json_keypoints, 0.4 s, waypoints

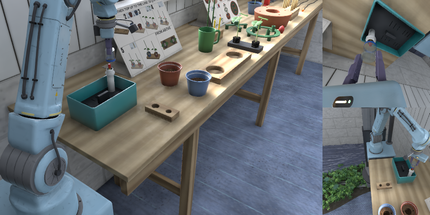R 513 202 218, 0 0 -100, -76 -65 0, 32. Base. Camera -174 -524 626, 68 49 -55, 59 -81 1
{"arm": {"points": [513.7, 201.8, 337.5, 533.1, 218.8, 217.4, 493.2, 184.9, 217.6]}, "base": [0.0, 0.0, 0.000]}

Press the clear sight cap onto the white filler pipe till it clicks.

{"arm": {"points": [510.3, 208.1, 332.4, 525.8, 222.3, 212.3, 493.2, 194.6, 212.5]}}
